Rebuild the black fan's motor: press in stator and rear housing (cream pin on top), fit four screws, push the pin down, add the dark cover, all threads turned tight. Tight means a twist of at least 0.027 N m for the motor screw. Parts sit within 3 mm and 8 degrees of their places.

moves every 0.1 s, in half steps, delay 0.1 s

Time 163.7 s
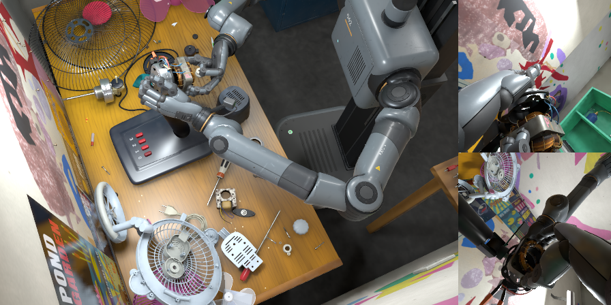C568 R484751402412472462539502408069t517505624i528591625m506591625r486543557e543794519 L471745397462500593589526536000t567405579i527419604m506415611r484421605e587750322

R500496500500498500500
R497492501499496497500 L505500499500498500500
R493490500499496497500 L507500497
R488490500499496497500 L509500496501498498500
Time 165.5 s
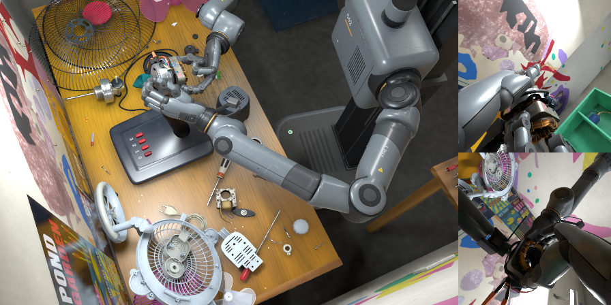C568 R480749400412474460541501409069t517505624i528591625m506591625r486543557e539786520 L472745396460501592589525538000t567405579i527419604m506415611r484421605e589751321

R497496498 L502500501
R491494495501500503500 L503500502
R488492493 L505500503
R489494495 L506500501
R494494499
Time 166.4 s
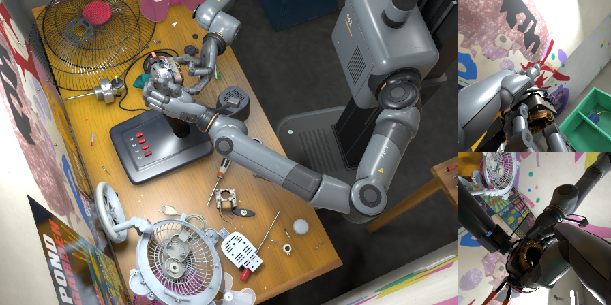C568 R477748399413473459542502409069t517505624i528591625m506591624r486543557e537783520 L473745396460501592589525538000t567405579i527418604m506415611r484419606e590752320

R484492492 L509502505
R479492492 L510502506i500502500r500505499
R479492492 L511502509i500504500r501507499
R477492491 L513504510i499506500r501509499
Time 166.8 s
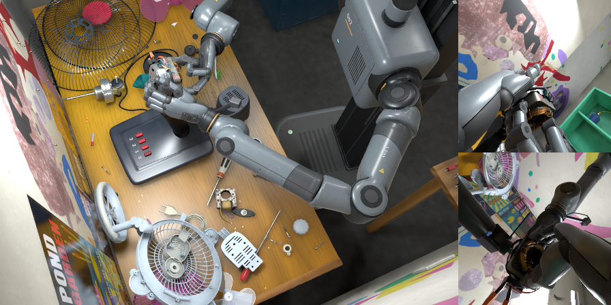C568 R476747399413473459542502409069t516504624i527590625m506590624r486543557e536780520 L474745396460501592589526539000t567405579i528414605m506413611r484415606e590752320

Lr501510498
L508502510i499508499m500503499r501511498
Lr501512498
R484494495 Li499509499r501513497
R489496498 L505500508i499509499m500503499r501513497
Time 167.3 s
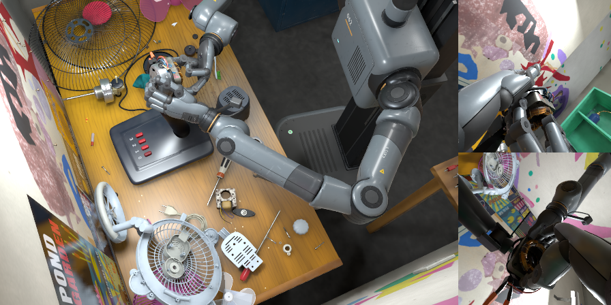C568 R476747398413473459542502409069t516504624i527590625m506589623r486543557e536779520 L474745396460501592589526538000t567405579i528416605m506414611r484416606e591753320

R497498501 L501500505i499509498r501513497
R502500504 L498498503i499508498m500501500r501512497
R509500505e507516500 L496498502m500499501r501511497
R509500505e504510500 L499498502
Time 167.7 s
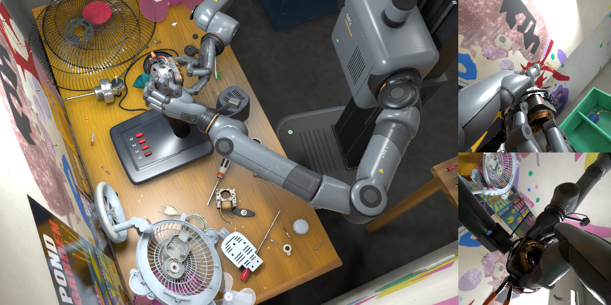C568 R477747399413473459542502409069t516504624i527590625m506589624r486543557e537782520 L473745396461501592589526538000t567405579i527423604m506417610r484424605e589751320

Li500500501r500505498
R500502500 Li500495501r500503499
Li501494501r500501499
Lr500500499
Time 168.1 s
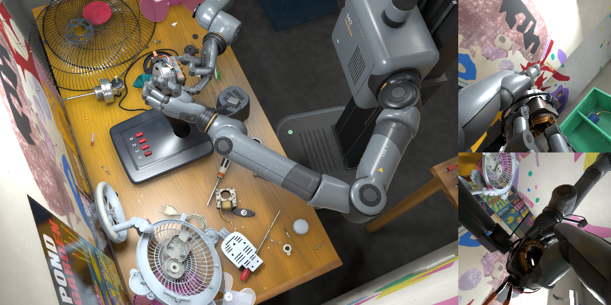C568 R477747399413473459542502409069t516504624i527590625m506590624r486543557e537782520 L473745396461501592589526538000t567405579i527422604m506416611r485427604e589751320

R502502501 Lr500499500
R503502502 Lr500498500
R505502503 Lr500498501
R507504504 Lr500497501
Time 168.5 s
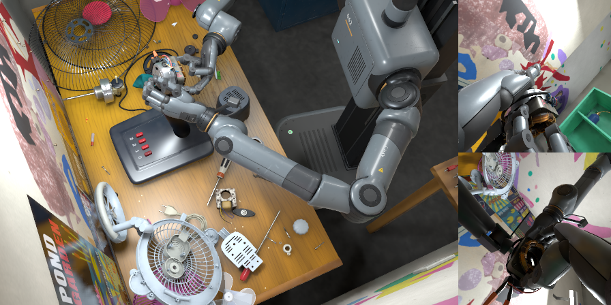C568 R478747399413473459542502409069t516504624i527590625m506590624r486543557e538783520 L473745396460501592589525538000t567405579i527419605m506416611r485425604e589752320

Lr500497501
Lr500497501
hold
Lr500499500
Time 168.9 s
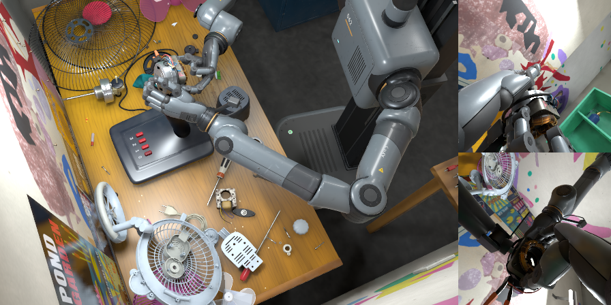C568 R478747400413472460542501409069t516504624i527590625m506590624r486543557e538784520 L473745396460501592589525538000t567405579i527419605m506416611r484421606e589752320

Rt503541493i499481499m500481497
R497502501t501514500i500494500m500493500 L503498499502496501500
R494500499t500499500i500501500m500500501 L507496497501494503500
Rt500499500i500501500m500501500 L506500494
Rt500498500i500501500m500501500 L504498493
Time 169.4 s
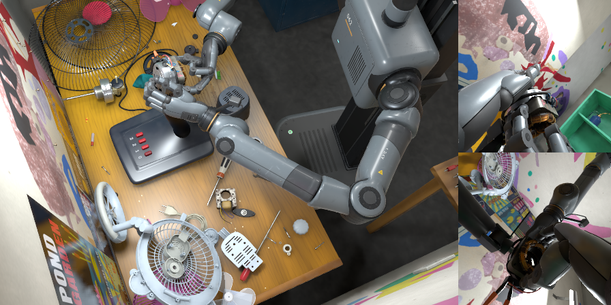C568 R477747399413473459542502409073t516502624i528592625m506592624r486543557e537783520 L474745396458500591588526541000t567405579i527419605m506416611r484421606e590755320

Rt500499500i500502500m500502499 L505498496
Rt500494500i500505501m500505500r500499501 L504498498
R505500503t501490499i501511499m500511500r500499505 L505500496
R513504506t501491499i501510499r500499505 L505500496
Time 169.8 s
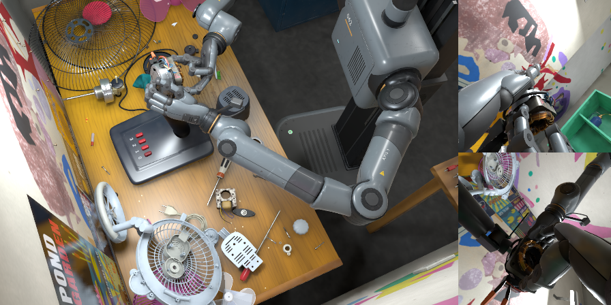C568 R478747399413473460541502409083t516497624i528597625m506596624r487542558e538783520 L474745395458500591588526541000t567405579i527419605m506416611r484420606e591754319

R529508513i500504499m500505500r500499506 L504500498r500502500
R543512522r500499505
R552514527r500499504
R556516527e540544519 Lr500502499
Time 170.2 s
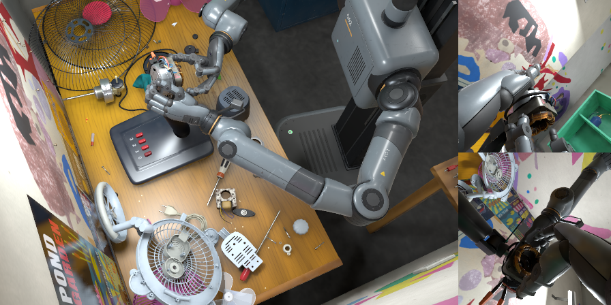C568 R484750403413473460542502409096t517490623i529603624m506603624r487540565e544792522 L474745394458500591588526540000t567405579i527419605m506416611r484420606e592754319

R549514523e534534518
R535510516e525524513
R518504509 Lr500503499
hold
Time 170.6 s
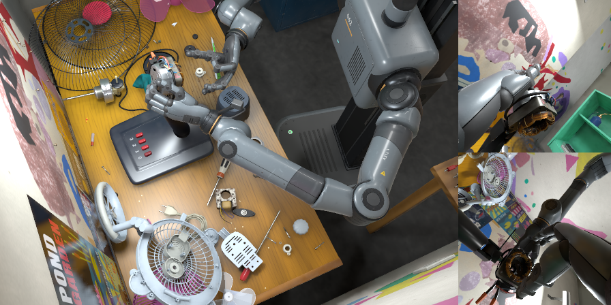C568 R494752407413473460542502409096t517490623i529603624m506603624r487540566e549797525 L474745394458500591588526540000t567405579i527419605m506416611r484420606e592754319

hold
hold
R499504513496490495500 L499498497501498498500
R494510529489480491500 L494498494
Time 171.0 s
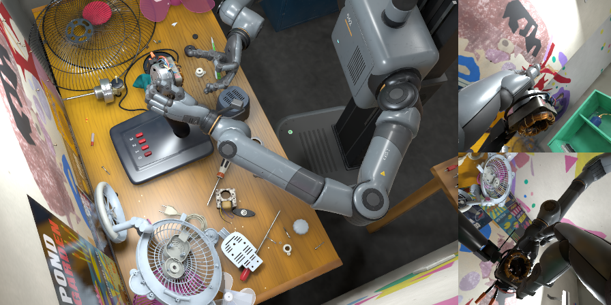C568 R494752407413473459543501410096t517490623i529603624m506603624r487540566e549794528 L474745394458500591588526541000t567405579i527419605m506416611r484421605e592754319

R475522560478490482500 L492498493502498501500r500502500
R459540583466506472500 L492498493r500500501
R469544563470514472500 L494500494r500498501
R480532532484518481500
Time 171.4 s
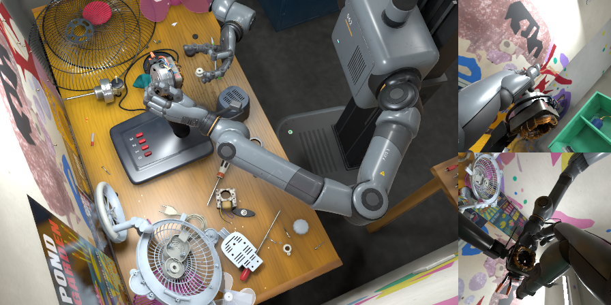C568 R489759420411479460544478413096t517490623i529603624m506603624r487540566e554786541 L473744393457499590587526542000t567405579i527419605m506416611r484423606e591754320

R487524518495518485500
R486524519498520487500
R485524524498520487500e584612401 L500498500
R481530524501524482500e570578404 L500498500
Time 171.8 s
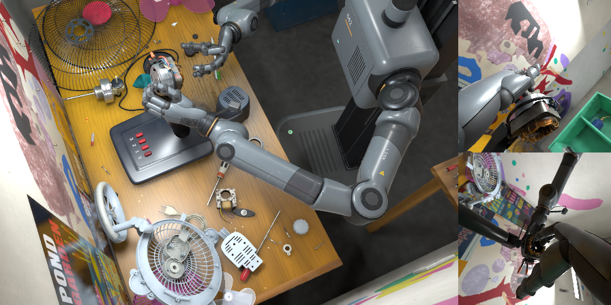C568 R486765425404488473529470409096t517490623i529603624m506603624r487540566e571816522 L472744392457499590587526542000t567405579i527419605m506416611r484421606e591754320

R471544525509532470500e569566378
R459558529518538459500e546546383
R453564528525536455500e492510432
R448562527529530452500e446484474
